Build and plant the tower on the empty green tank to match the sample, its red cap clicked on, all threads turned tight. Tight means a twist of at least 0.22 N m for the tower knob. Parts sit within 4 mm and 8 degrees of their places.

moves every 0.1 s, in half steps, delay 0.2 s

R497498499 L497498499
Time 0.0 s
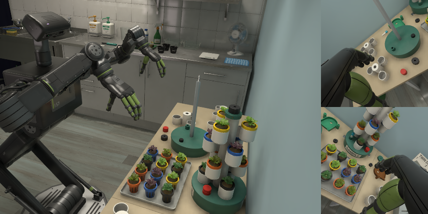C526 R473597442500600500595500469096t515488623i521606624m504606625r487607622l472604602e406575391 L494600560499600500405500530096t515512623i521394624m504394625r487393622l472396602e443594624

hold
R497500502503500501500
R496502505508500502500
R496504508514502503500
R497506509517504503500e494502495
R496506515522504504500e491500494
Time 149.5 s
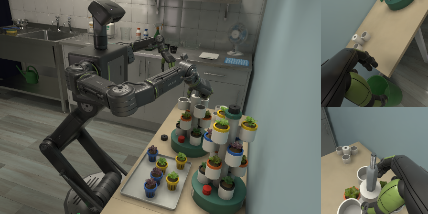C526 R549605509489586550598500521063t515508624i524586625m506586625r490541565l478539559e474581430 L517627655500600500433500574061t515491625i524415625m506415625r490460566l479461559e432599667

R484508402485482496500
R477540402482478495500e463516470
R475554406482476495500e463520470 Le498490501
R467558413483476492500e458524470
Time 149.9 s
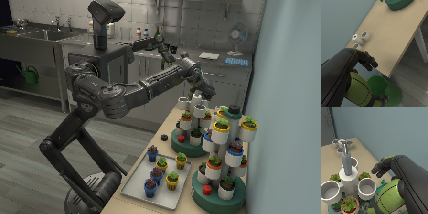C526 R547602489487590541595499532063t515508624i524586625m506586625r490540566l478539559e468580425 L516627655500600500433500574061t515491625i524415625m506415625r490460566l479461559e432599667

R455562424482474491500
R441566441479472490500
R426566466479470487500
R417564491481472486500
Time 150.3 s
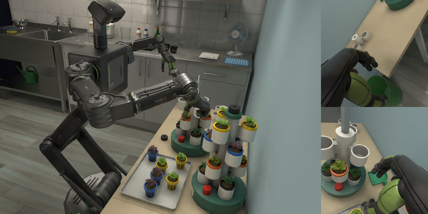C526 R539616471486595526587500549063t515508624i524586625m506586625r490540566l478539559e458586418 L517627655500600500433500574061t515491625i524415625m506415625r490460566l479461559e432597667

R410560513484474487500
R407558530485474489500
R407556537488476489500e444506485
R412558538489478488500
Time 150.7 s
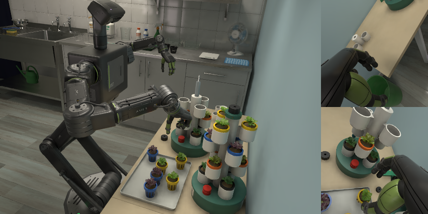C526 R521630470492599510575500566063t515508624i524586625m506586625r490540566l478539559e444591412 L516627655500600500433500574061t515491625i524415625m506415625r490460566l479461559e432597667

R420568535490480490500
R442576525493486493500
R472578512498492497500
R492560503
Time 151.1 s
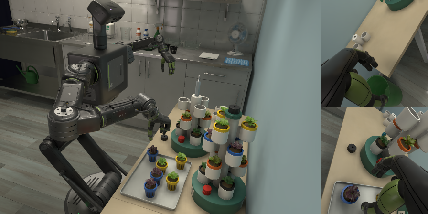C526 R503645478499600500563500577063t515508624i524586625m506586625r490540566l478539559e433593409 L516627655500600500433500574061t515491625i524415625m506415625r490460566l479461559e432597667

R500528500
hold
hold
hold
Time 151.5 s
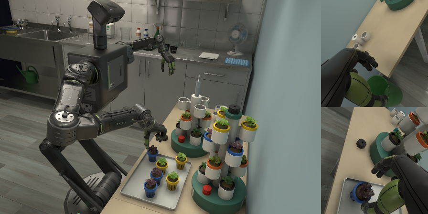C526 R501655479500600500562500579063t515508624i524586625m506586625r490540566l478539559e431598410 L516627655500600500433500574061t515491625i524415625m506415625r490460566l479461559e432597667

hold
R501500497
R503500498
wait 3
R499518496
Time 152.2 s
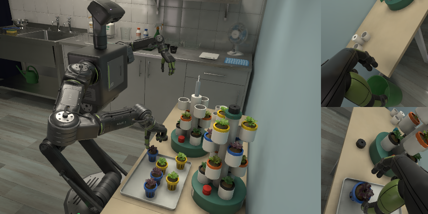C526 R501655479500600500562500579063t515508624i524586625m506586625r490540566l478539559e431598410 L516627655500600500433500574061t515491625i524415625m506415625r490460566l479461559e432597667

R498536494
R499540496
R501532497
R499530498
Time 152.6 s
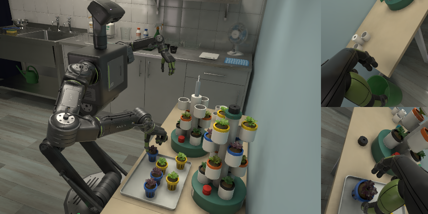C526 R501660478500600500562500579063t515508624i524586625m506586625r490540566l478539559e431599410 L516627655500600500433500574061t515491625i524415625m506415625r490460566l479461559e432597667

R499526498
R499516498
hold
hold
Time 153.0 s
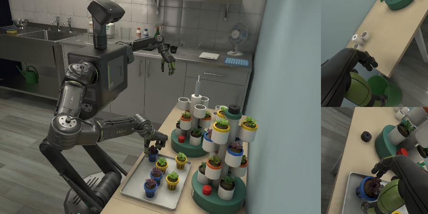C526 R501666478500600500562500579063t515508624i524586625m506586625r490540566l478539559e431602411 L516627655500600500433500574061t515491625i524415625m506415625r490460566l479461559e432597667

hold
Rt500506501i500494501m500495500
Rt500506501
Rt500505500i500494500m500495500
Rt500503500i500495500m500495500
R502500499t500503500i500495500m500495500
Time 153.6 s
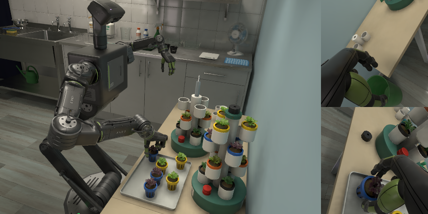C526 R501666478500600500562500579055t515512625i524582626m506582626r490540566l478539559e431602411 L516627655500600500433500574061t515491625i524415625m506415625r490460566l479461559e432597667

Rt500503500i500495500m500495500
Rt500499500i500501500m500495500
Rt500504499i500499499m500499499
Rt500509499i500496500m500498499r500501498l500501498
Rt500514498i499494499m500496498r500500497l501500497
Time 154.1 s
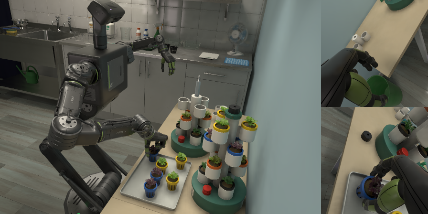C526 R501666478500600500562500579048t515513625i524577626m506576626r490540566l478539559e431602411 L516627655500600500433500574061t515491625i524415625m506415625r490460566l479461559e432597667

Rt500512499r500500497l501501497
Rt501512499i499493499m500493499r500500497l501501497
Rr500500497
Rt501512498m500494499r500500497l500500498
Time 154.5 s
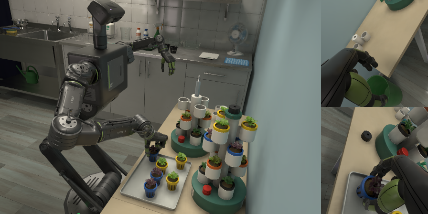C526 R501666478500600500562500579046t515515624i523577625m506577625r490540563l479539557e431602411 L516627655500600500433500574061t515491625i524415625m506415625r490460566l479461559e432597667

Rr500500497l500500498
hold
R500484500r500501497l500501498
R500456500
